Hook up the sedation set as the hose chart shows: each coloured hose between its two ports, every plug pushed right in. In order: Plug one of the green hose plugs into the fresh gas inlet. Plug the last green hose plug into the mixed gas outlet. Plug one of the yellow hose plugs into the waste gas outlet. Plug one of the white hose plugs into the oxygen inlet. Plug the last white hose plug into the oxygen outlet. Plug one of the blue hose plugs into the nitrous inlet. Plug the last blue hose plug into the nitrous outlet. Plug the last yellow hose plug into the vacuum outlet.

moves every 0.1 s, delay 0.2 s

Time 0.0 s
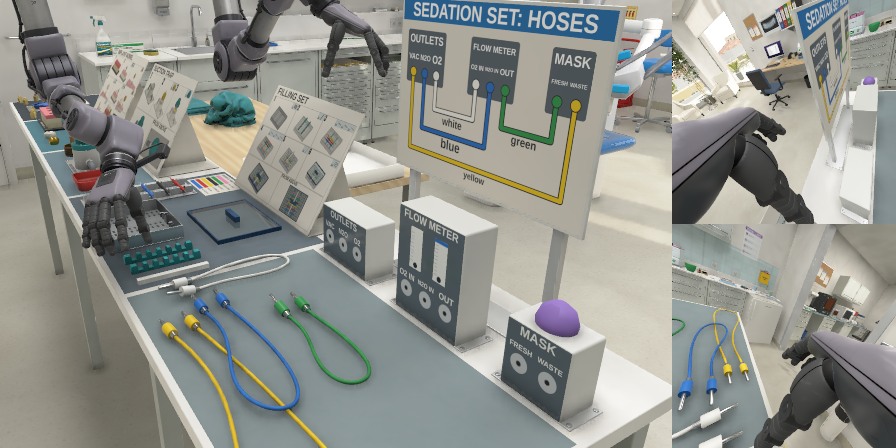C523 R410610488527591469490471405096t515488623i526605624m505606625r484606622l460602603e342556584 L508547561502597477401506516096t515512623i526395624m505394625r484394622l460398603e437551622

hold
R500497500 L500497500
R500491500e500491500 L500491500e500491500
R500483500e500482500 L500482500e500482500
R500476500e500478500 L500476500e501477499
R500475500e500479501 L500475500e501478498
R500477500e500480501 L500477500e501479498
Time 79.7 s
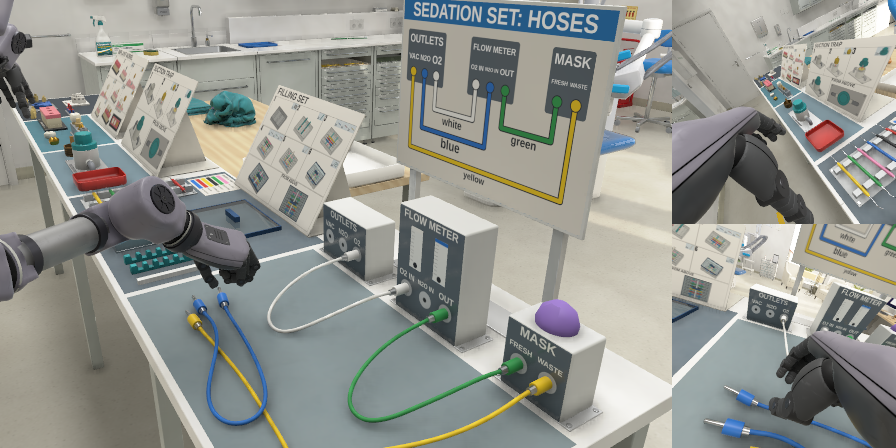C523 R454620470494595532593494536028t515525625i522568625m505568625r489540566l473538559e395566374 L323572585518597515542506410096t515512623i526395624m505394625r484394622l460398603e313576492

hold
R498507505
R496514510
R494522516499501500500
R493526518
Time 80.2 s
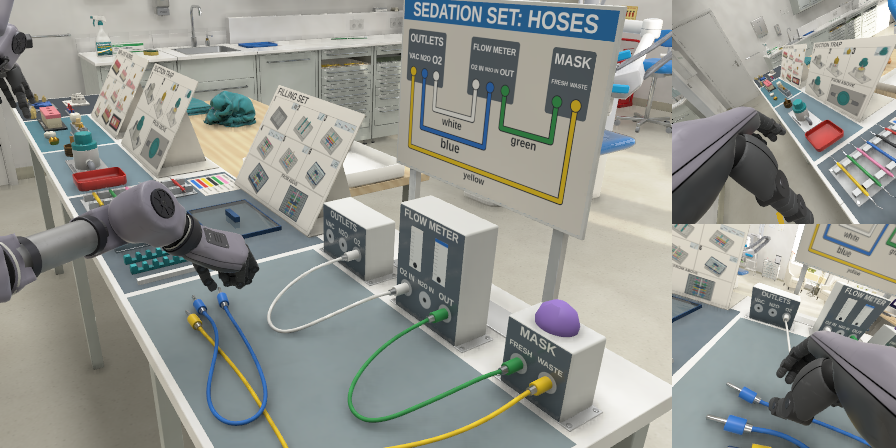C523 R453623472494595532593493537028t515525625i522568625m505568625r489540566l473538559e393568377 L323572585518597515542506410096t515512623i526395624m505394625r484394622l460398603e313576492

R494524515499501500500
R496520509
R498515505
R499509503
hold
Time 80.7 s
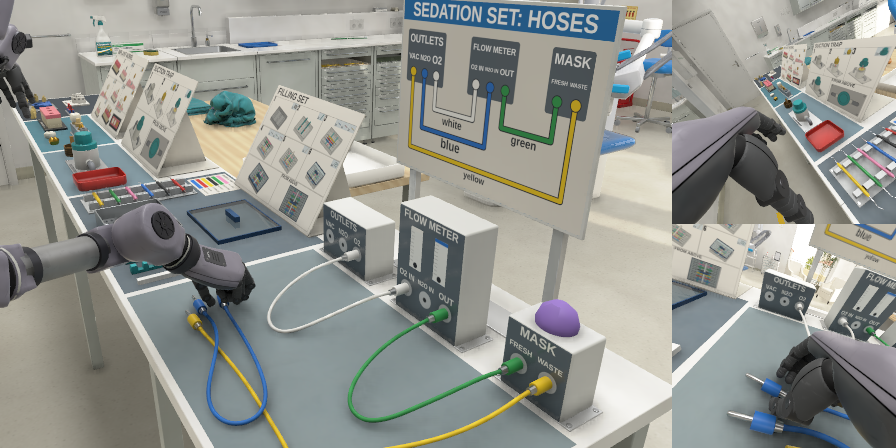C523 R450634479495595531593494536028t515525625i522568625m505568625r489540566l473538559e388573388 L323572585517597515542506410096t515512623i526395624m505394625r484394622l460398603e313576492

hold
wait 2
Rt500504500i500496500m500497500
Rt500505500i500495500m500496500
Rt500505500i499495500m500495500
Rt500505500i499495500m500496500
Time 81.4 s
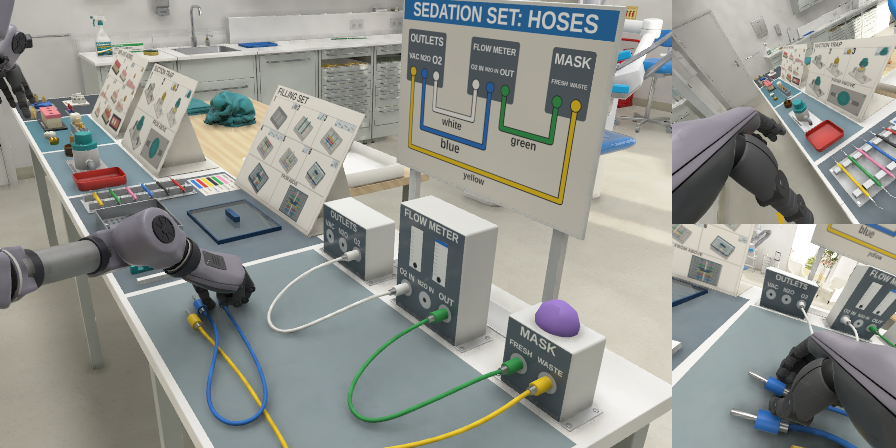C523 R450635479495595531593494536025t515527625i522566625m505567625r489540566l473538559e388573388 L323572585518597515542506410096t515512623i526395624m505394625r484394622l460398603e313576492

Rt500504500i499495500m500496500
Rt500505500i499494500m500496501
Rt500500499i500499500m500496501
Ri500500499m500495500
Rm500494500
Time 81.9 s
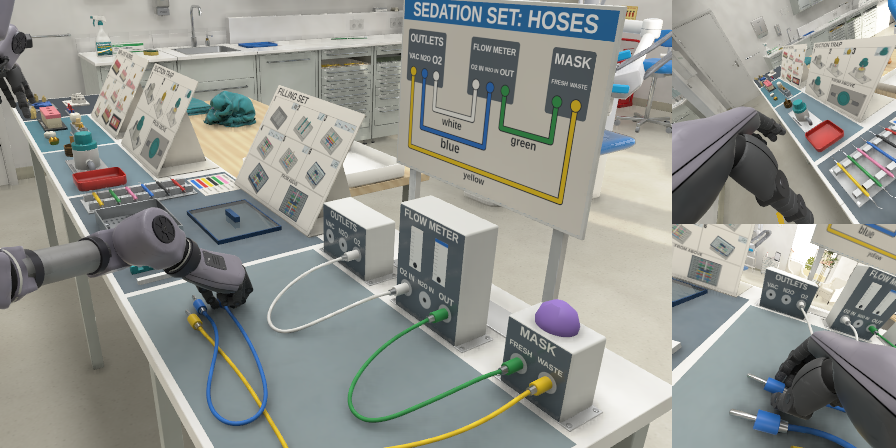C523 R450635479495595531593494536014t515532625i522561626m505561625r489540566l473538559e388573388 L323572585518597515542506410096t515512623i526395624m505394625r484394622l460398603e313576492

hold
Rt501506499i500496499m500499499
Rt501515496i499492498m500496497r500500497l500500498
Rt502523493i499489497m500492495
Rt502522492i499489496m500490495r500500497l500500497
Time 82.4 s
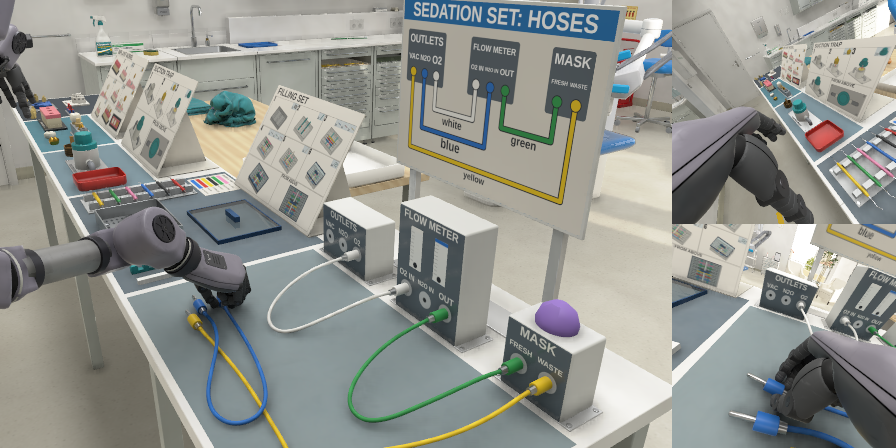C523 R450635479495595531593494536013t515531624i522560625m505558625r489540566l473538559e388573388 L323572585518597515542506410096t515512623i526395624m505394625r484394622l460398603e313576492

Ri499488495r500500497
Rr500500497l500500498
Ri499488496r500500497l500500498
Rm500490495r500500497l500500498
hold
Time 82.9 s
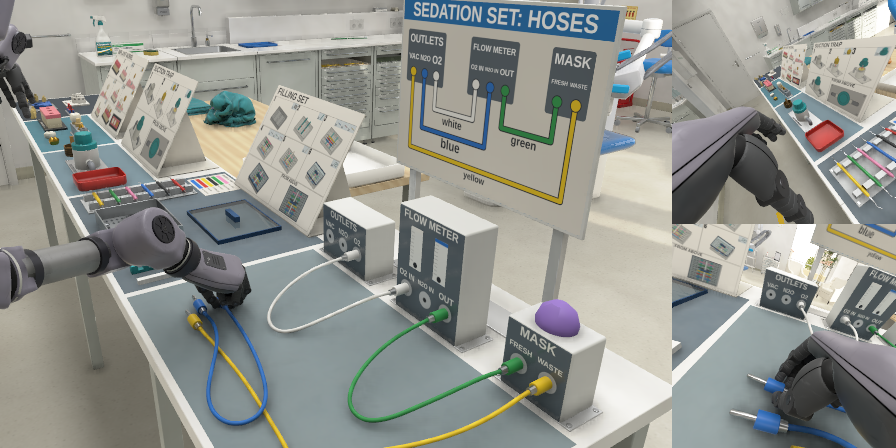C523 R450635479495595531593494535010t515534624i522560625m505558625r489540561l473538555e388573388 L323572585518597515542506410096t515512623i526395624m505394625r484394622l460398603e313576492

R500498499r500501497l500501498
R500493499500501501500
R502485498500503501500t502517494i499489496m500491496l500501498
R503475497500505500500t502513496i499491497m500493497r500501499
R510472496499508501500r500502499l500501499
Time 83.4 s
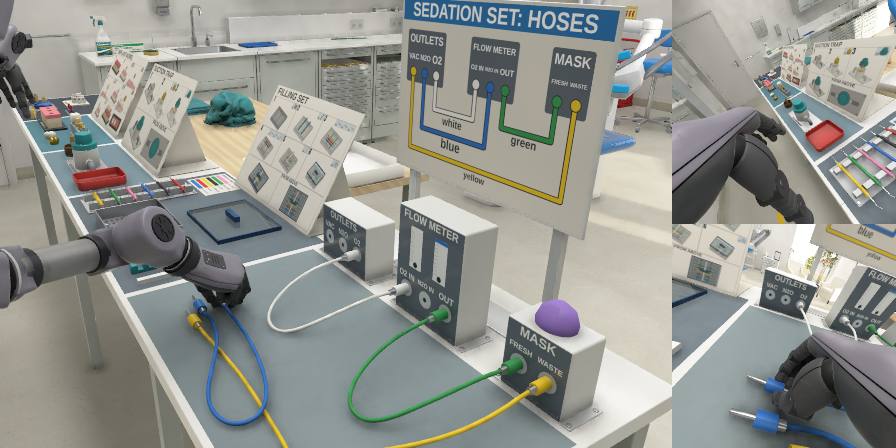C523 R450633479494595531594495534010t514534624i522560625m505558625r488541557l473539553e387572387 L323572585518597515542506410096t515512623i526395624m505394625r484394622l460398603e313576492

R520474497499513502500
R535478499499518503500t502517495i499490497m500492497l500501499
R547483500499524504500t502519493i499489496m500491496
R554488500500527504500t503521492i499488495m500490495
R557489499500528504500m500490495
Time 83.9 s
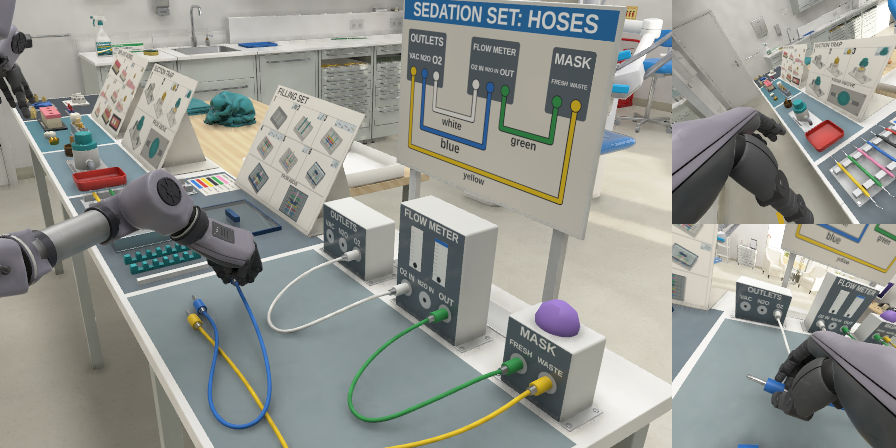C523 R461620477498595531599499511010t515533624i522559625m505557625r488543556l472540551e400574389 L323572585518597515542506410096t515512623i526395624m505394625r484394622l460398603e313576492

R555492494500528505500
R551495486500528504500
R547500475501529504500
R542505465502529504500
R540508459502529504500
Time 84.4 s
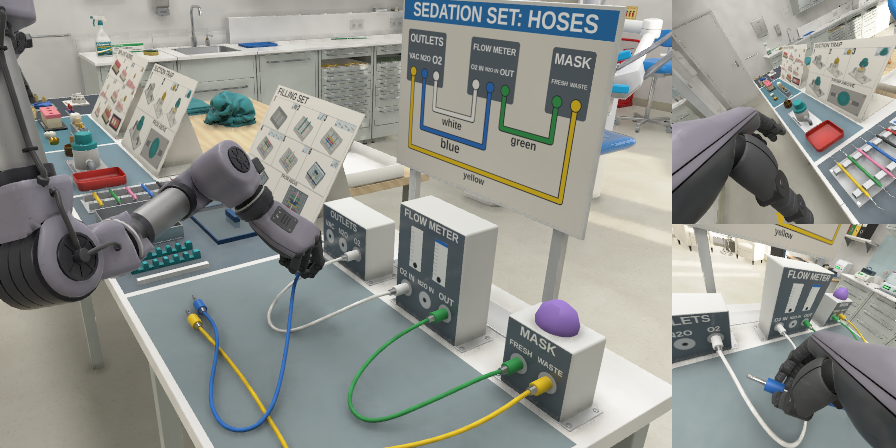C523 R490616473505595531591508460010t515533624i522559625m505557625r488543556l472540551e428572395 L323572585518597515542506410096t515512623i526395624m505394625r484394622l460398603e313576492

R538508460502528503500
R535509468502525503500
R532511478502520502500
R525510490501514501500
R516509498500508501500
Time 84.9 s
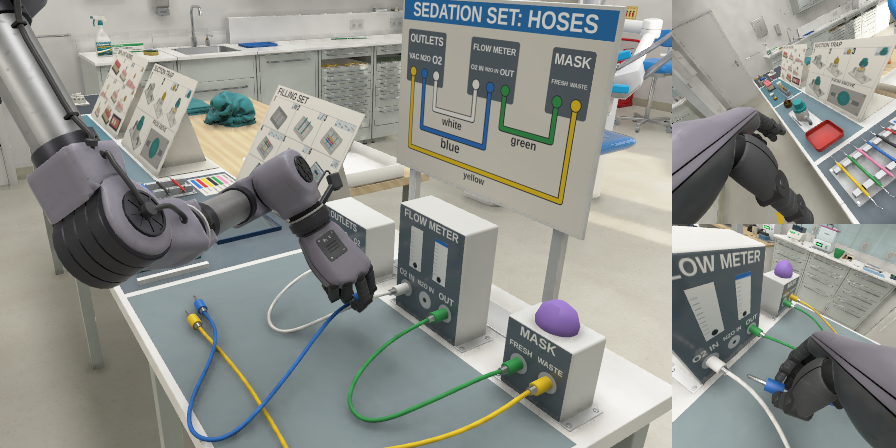C523 R512621454515594531560516422010t515533624i522559625m505557625r488543556l472540551e446561391 L323572585518597515542506410096t515512623i526395624m505394625r484394622l460398603e313576492

R508506503500504500500
Rt502517494i499489496m500492496
Rt502514495i499491497m500494497
R500500500
hold
